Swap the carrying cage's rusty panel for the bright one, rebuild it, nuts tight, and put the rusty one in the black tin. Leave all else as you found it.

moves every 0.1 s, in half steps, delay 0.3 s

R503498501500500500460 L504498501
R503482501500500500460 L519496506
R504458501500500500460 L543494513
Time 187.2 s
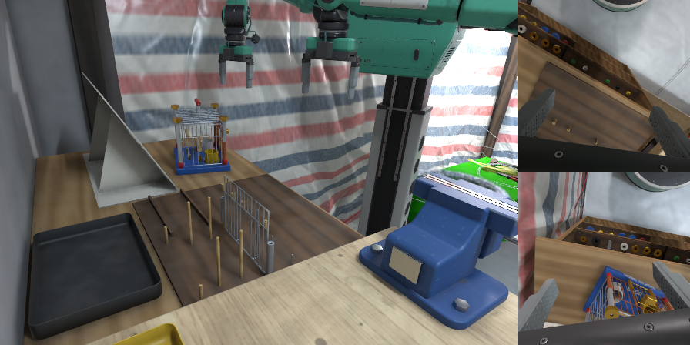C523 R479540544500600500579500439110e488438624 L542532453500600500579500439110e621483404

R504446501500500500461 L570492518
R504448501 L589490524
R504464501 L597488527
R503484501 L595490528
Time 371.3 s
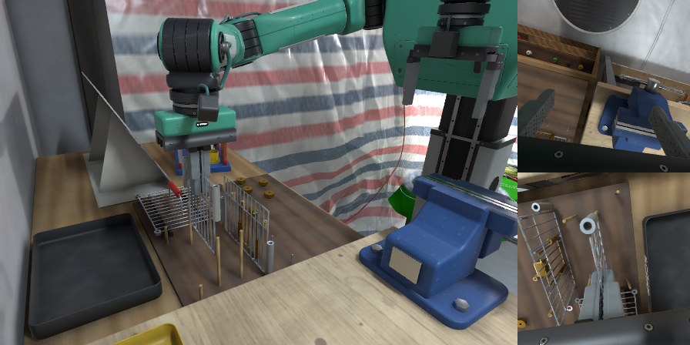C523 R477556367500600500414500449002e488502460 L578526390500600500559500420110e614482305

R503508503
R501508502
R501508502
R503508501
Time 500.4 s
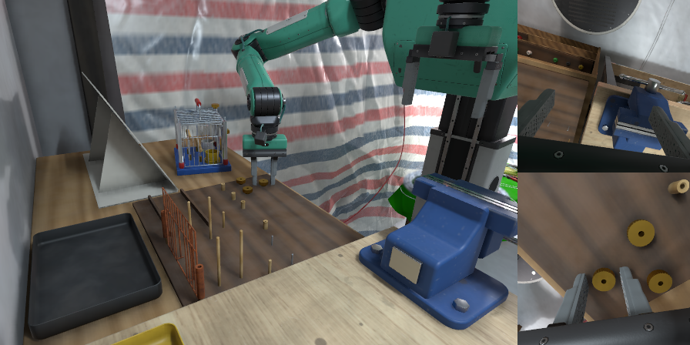C523 R504590450500600500400500494037e493511539 L578526390500600500559500420110e614482305

hold
hold
hold
hold
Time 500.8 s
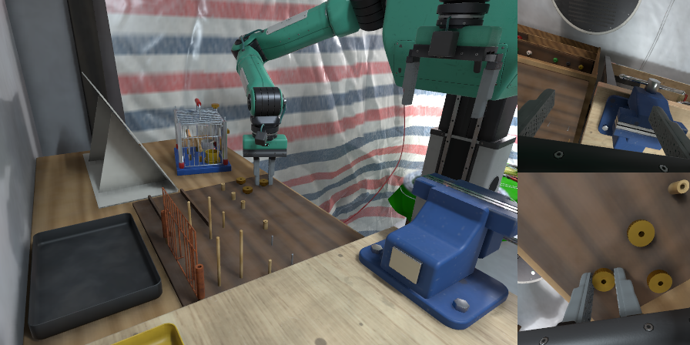C523 R504590450500600500400500494024e493511539 L578526390500600500559500420110e614482305

R501468502500490500490e492480501
R498438505500478500500
R491414510500466500500
R483402517500458500500
R471400527500452500500
R464408536500450500500
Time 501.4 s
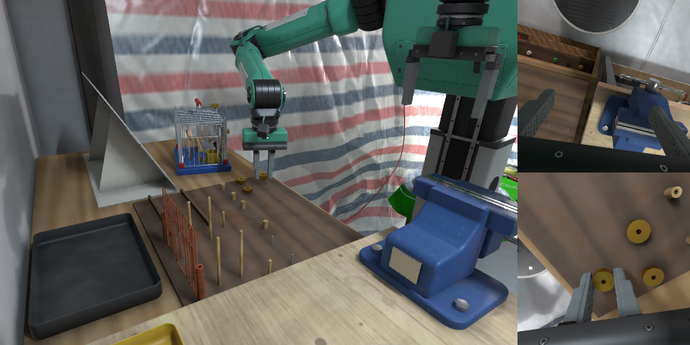C523 R504584450500600500401500485024e492507540 L578526390500600500559500420110e614482305

R453416546500450500500
R445428553502452499500
R436438559502452499500
R431448563501454502500
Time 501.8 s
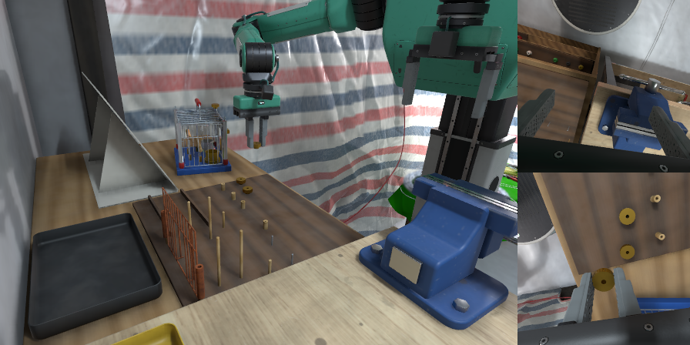C523 R497563456500600500412500452024e493496548 L578526390500600500559500420110e614482305

R426458566501456502500
R425466569500458500500
R425468569500460500500
R425470569501460502500
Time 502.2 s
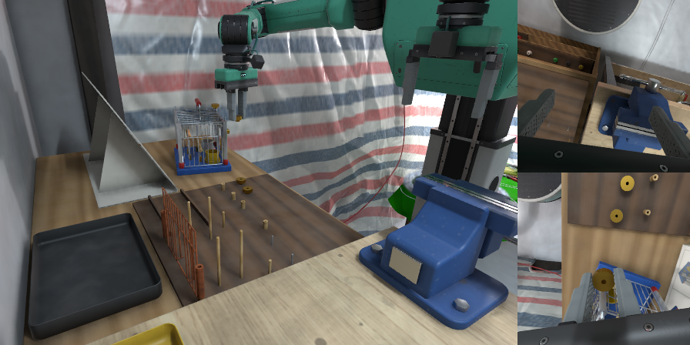C523 R483549469500600500435500424024e499486560 L578526390500600500559500420110e614482305

R425472569501460502500
R427474568501460502500
R425476569501458502500
R423480570501456502500
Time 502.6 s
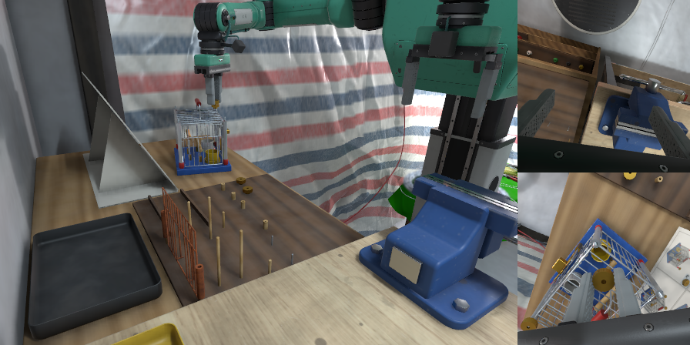C523 R466542484500600500461500408024e506481568 L578526390500600500559500420110e614482305

R423490572501452502500
R425500569503450501500
R433516562503450501500
R449532548501452502500
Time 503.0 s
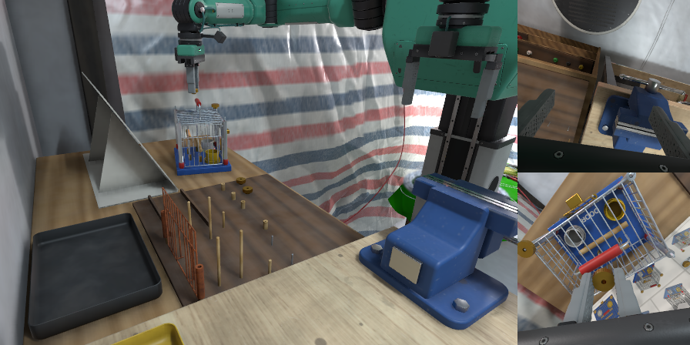C523 R449538500500600500492500400024e509479571 L578526390500600500559500420110e614482305

R470542530501462502500
R488540513501474502500
R499524503501486502500
hold
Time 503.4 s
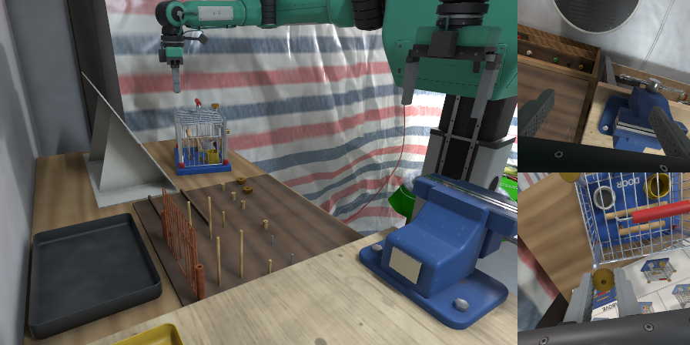C523 R434541514500600500529500404024e508479570 L578526390500600500559500420110e614482305

hold
hold
R503498501
R503502501
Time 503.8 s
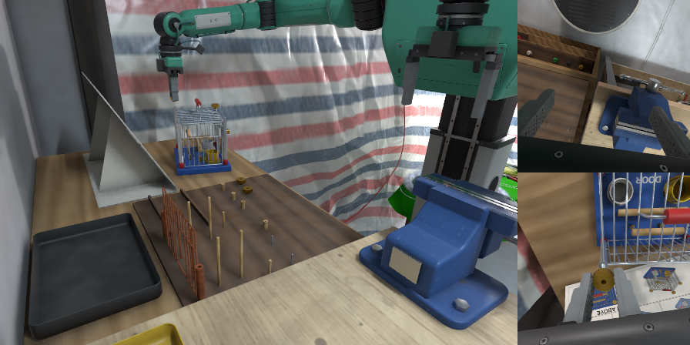C523 R432547515500600500540500408024e508480570 L578526390500600500559500420110e614482304

R504506499
R504508499
R504506501
R503506501
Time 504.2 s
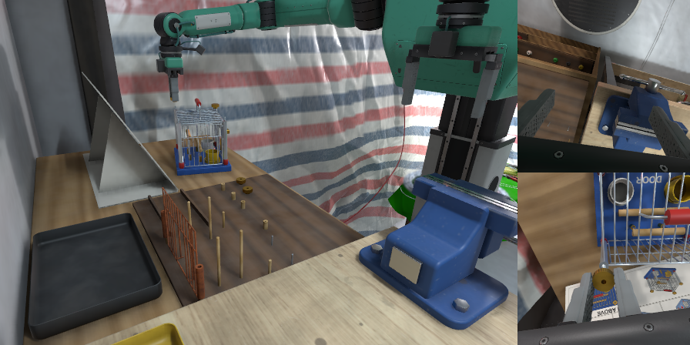C523 R432548516500600500540500408024e508480570 L578526390500600500559500420110e614482304

R502506499500500500500
R502506499
R504506499e492496496
R504508499
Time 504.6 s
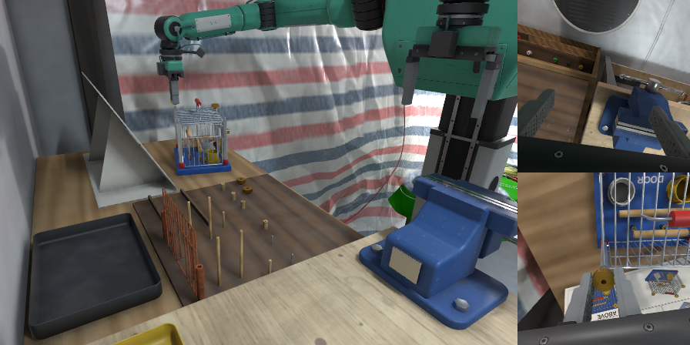C523 R432550516500600500540500408024e508481570 L578526390500600500559500420110e614482304

R502506499500500500500
R504508501
R503506501
R502502499
